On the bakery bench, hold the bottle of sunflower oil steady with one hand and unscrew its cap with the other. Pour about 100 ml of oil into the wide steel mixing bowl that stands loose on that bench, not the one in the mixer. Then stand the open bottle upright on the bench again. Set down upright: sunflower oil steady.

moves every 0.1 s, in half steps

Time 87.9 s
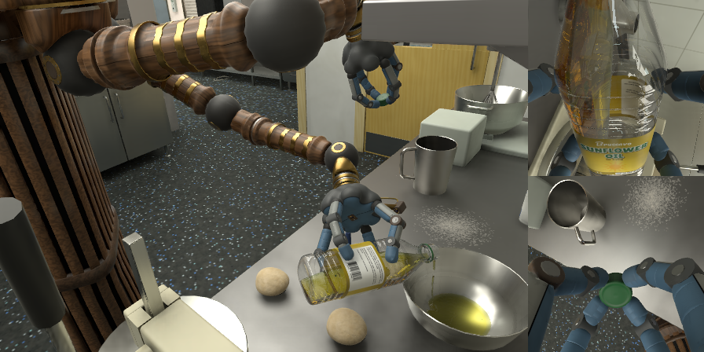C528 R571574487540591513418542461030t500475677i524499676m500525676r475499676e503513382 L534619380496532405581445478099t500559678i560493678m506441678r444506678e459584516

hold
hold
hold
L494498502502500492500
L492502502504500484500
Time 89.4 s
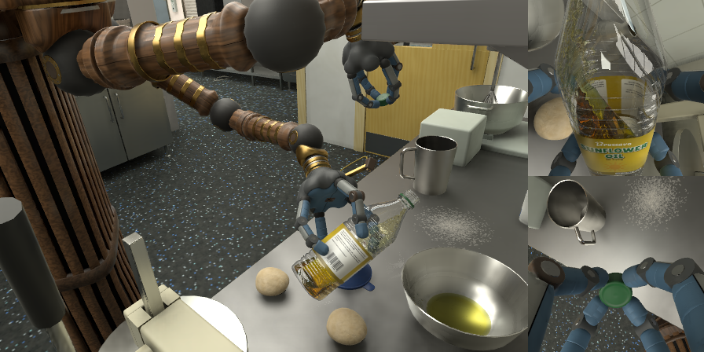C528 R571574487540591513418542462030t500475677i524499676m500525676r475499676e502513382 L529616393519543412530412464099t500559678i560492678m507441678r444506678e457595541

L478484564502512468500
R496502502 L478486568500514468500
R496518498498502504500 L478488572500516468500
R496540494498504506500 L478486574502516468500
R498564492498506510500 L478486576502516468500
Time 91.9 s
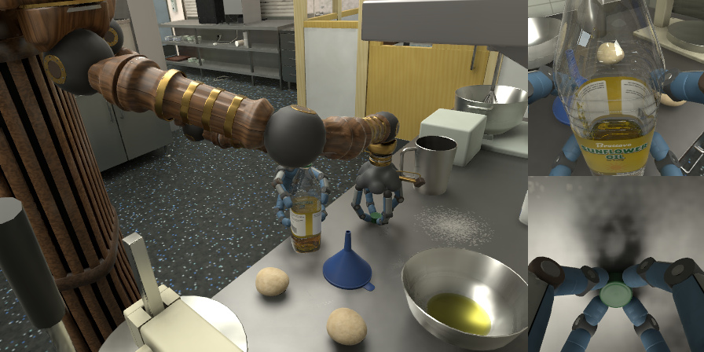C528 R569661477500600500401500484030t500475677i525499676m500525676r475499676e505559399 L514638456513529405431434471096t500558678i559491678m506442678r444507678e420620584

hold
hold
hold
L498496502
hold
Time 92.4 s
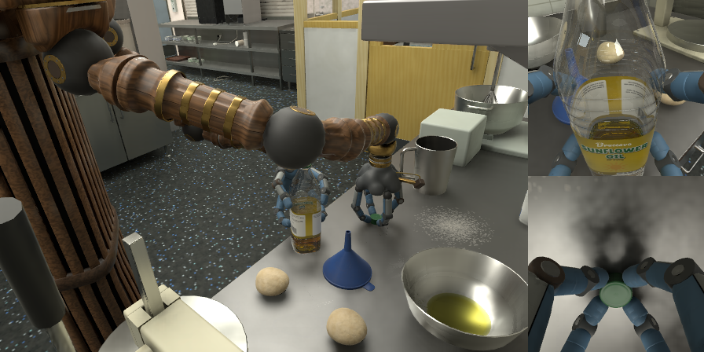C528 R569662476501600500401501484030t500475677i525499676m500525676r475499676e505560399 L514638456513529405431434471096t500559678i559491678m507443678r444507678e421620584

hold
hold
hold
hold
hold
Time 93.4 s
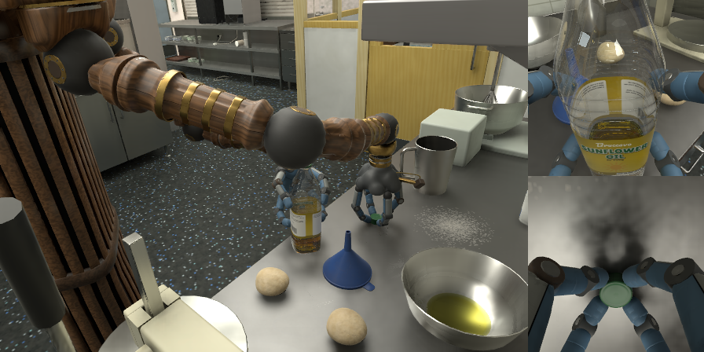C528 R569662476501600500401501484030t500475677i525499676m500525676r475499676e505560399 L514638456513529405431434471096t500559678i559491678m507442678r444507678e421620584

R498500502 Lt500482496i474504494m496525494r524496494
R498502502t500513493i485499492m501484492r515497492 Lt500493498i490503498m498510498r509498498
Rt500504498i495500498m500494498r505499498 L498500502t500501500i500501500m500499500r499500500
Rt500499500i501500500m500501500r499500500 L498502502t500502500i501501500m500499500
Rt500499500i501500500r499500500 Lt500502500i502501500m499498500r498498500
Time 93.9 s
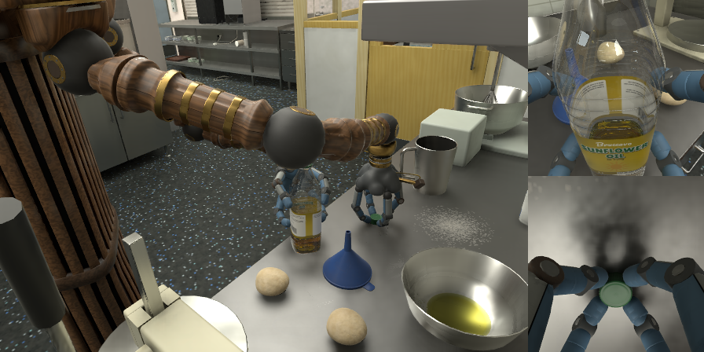C528 R569662476501600500401501484032t500474677i526499677m500525677r474499677e505560399 L514638456513529405431434471100t500561679i561490678m508441678r443509678e421620584

Rt500499500i502500500m500502500r498500500 Lt500501500i502501500m499498500r498498500
Rt500498500i502500500m500502500r498500500 Lt500504500i504502500m498494500r493497500
Rt500494500i506500500m500506500r494500500 Lt500511500i511505500m495487500r486495500
Rt500485501i513501501m500514501r488500501 L496498502t500518499i515508500m494483500r480493500
Rt500483502i514501502r488500502 Lt500521500i518507501m495482501r481495501
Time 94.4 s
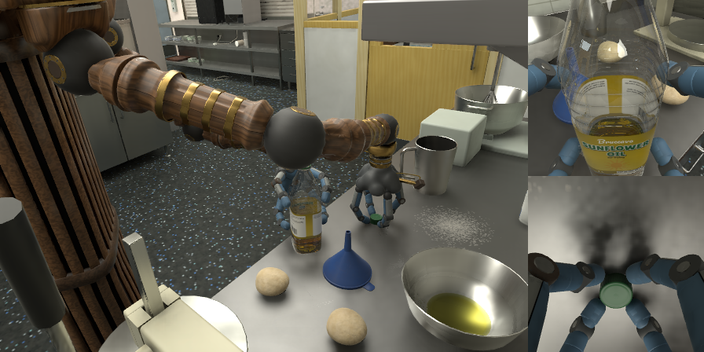C528 R569662477501600500401501484045t500467677i532499677m500532677r468499677e505560399 L514638456513529405431434471123t500572679i571495678m503429678r430503678e420620584

Rt500484502i511501502m500509502r490501502 Lt500517500i518505500m497483500r482497500
Rt500490502i508501502m500505502r493501502 Lt500511500i513502500m498486500r487499500
Rt500494501i506501501r494501501 Li508501500
Rt500504499i495500499m500495499r505500499 Lt500501500
Rt500515496i482500494m500484494r517500494 Lm500499500
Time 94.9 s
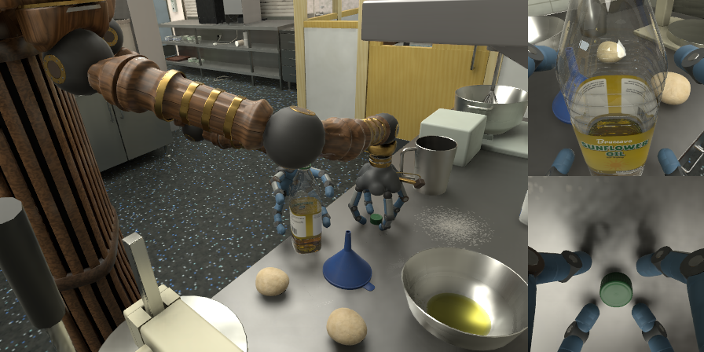C528 R569662477501600500401501484068t500452679i542500678m500540678r459500679e505560399 L514638456513529405431434471160t500590678i589499679m500410679r411501679e420620584

Rt500522492i471500488m500474488r528500488
Rt500519493m500478489r523500489
Rt500493503i515500505m500515505r485500505
Rt500486506i520501507m500523509r479501507
R496494500t500485506i522501507m500526509r477501507
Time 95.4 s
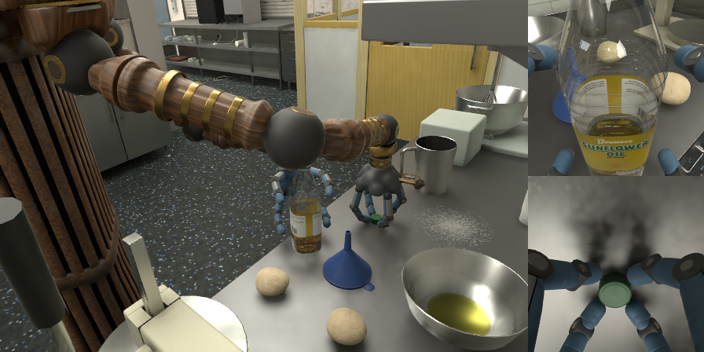C528 R569662477501600500401501484052t500463677i535500677m500535676r465500677e505560399 L514638456513529405431434471159t500589679i590499679m500410679r411501679e420620584

Rt500494503i509500503m500510503r490500503 L496498504
R498494500t500500501i503500501r499500500
R498478502r503500499 L498496504
R498456502t500501499i498500499m500499499r503500499 L498496504
R498432500500500498500i497500499m500498499 L496496508
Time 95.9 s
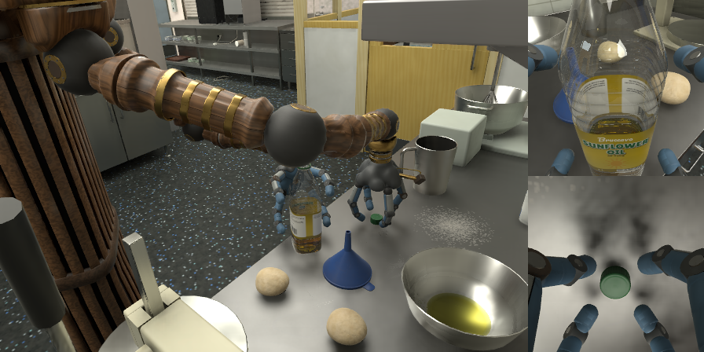C528 R569657477501600500401501484067t500458679i545500680m500544679r457500679e506558398 L514638456513529405431434471159t500589679i590499679m500410679r411501679e420620585

R498416500500500494500e506458484 L494494512
R504426504504500484500m500498500r501500500e498462472 L492488526
R508446506506500472500e490476464 L492482544
R510462504508500468500e484488460 L490474560
R510470504508500468500 L488470572
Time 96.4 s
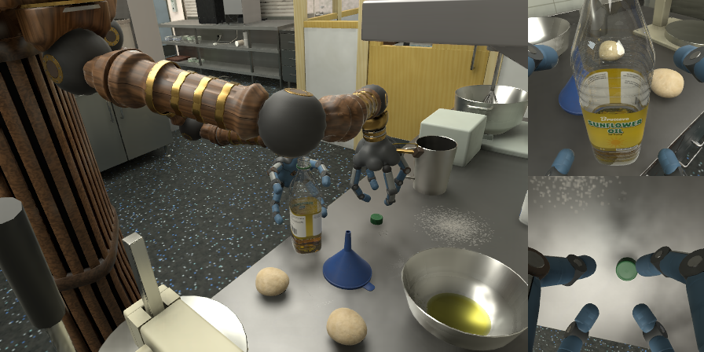C528 R572640477520598505403520484064t500458679i542500679m500542679r458500679e504549387 L513634466513529405431434471159t500589679i590499679m500410679r410501679e416620589

R508472506508500470500 L490470576
R506474506506500474500 L490470572
R504482504504500480500 L490476556
R502488504504500486500 L494484538
R502494500502500492500 L496492520
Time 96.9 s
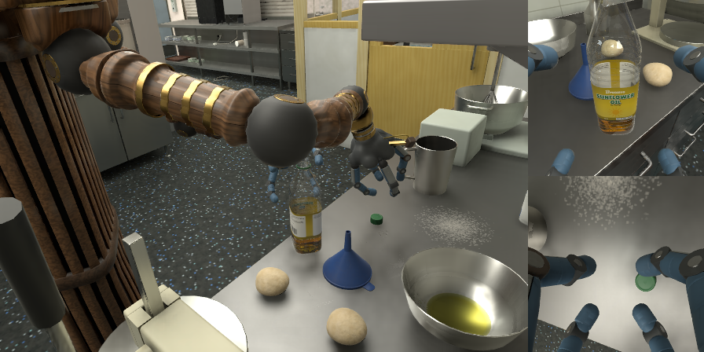C528 R575634478540591510410541486064t500458679i542500679m500542679r458500679e500549380 L510628482513529405431434471159t500589679i590499679m500410679r410501679e409619597

hold
R496498502
hold
hold
hold
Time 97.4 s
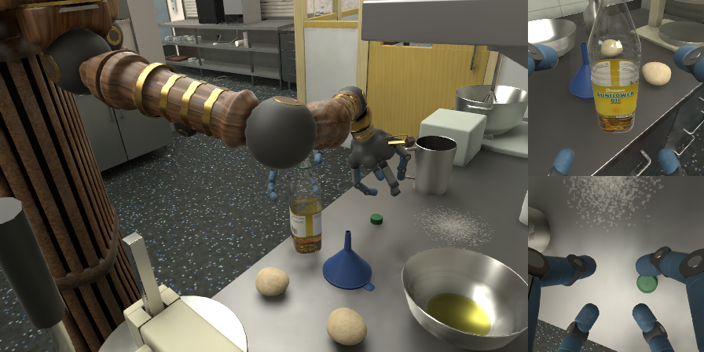C528 R575634478541590510411542486064t500458679i542500679m500542679r458500679e499549380 L510628483513529405431434471159t500589679i590499679m500410679r410501679e409619598

L498498500
hold
hold
hold
hold
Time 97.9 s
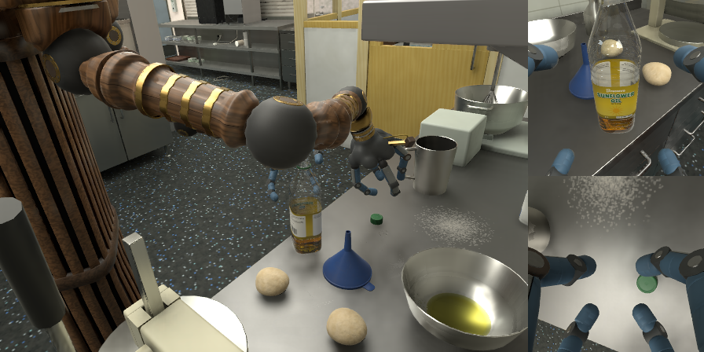C528 R575634478541591510411542486064t500458679i542500679m500542679r458500679e499549380 L511628483513529405431434471159t500589679i590499679m500410679r410501679e409619598

hold
hold
hold
hold
hold
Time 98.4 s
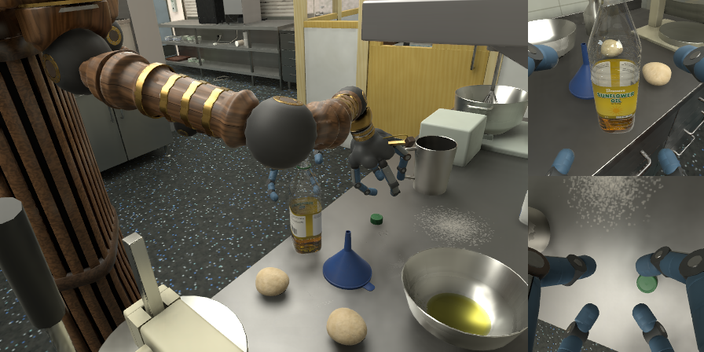C528 R575634478541591510411542486064t500458679i542500679m500542679r458500679e499549380 L511628483513529405431434471159t500589679i590499679m500410679r410501679e409619598

hold
hold
hold
hold
hold
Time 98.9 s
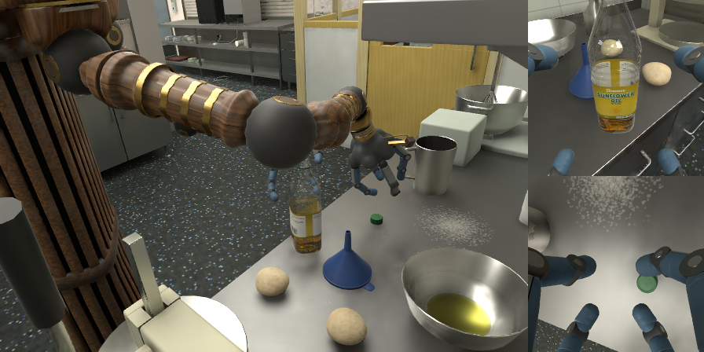C528 R575634478541591510411542486064t500458679i542500679m500542679r458500679e499549380 L511628483513529405431434471159t500589679i590499679m500410679r410501679e409619598

done
